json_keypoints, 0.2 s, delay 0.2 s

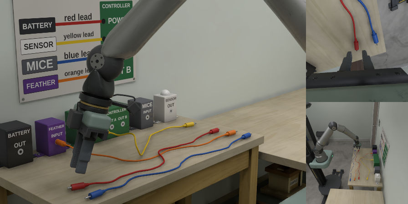R 533 265 56, 10 28 -96, -94 34 0, 26. Base. Camera -251 847 419, 68 -70 -23, -72 -70 0
{"arm": {"points": [520.8, 232.1, 170.4, 554.7, 257.6, 55.8, 511.1, 273.2, 55.7]}, "base": [0.0, 0.0, 0.000]}

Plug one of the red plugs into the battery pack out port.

{"arm": {"points": [521.3, 231.7, 158.2, 555.3, 257.2, 43.6, 511.7, 272.8, 43.5]}, "base": [0.0, -0.1, 0.000]}
